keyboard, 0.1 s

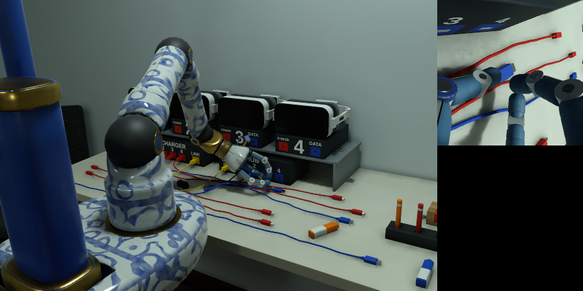R 118 568 1299, 80 58 -16, 13 -43 -89, 16, tips 0 -18 147, 7 4 142, -13 16 147. Base. Camera 612, -2 33 94, 100 6 0

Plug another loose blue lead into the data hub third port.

> a3 r1 w1 z23 index 1 0 2
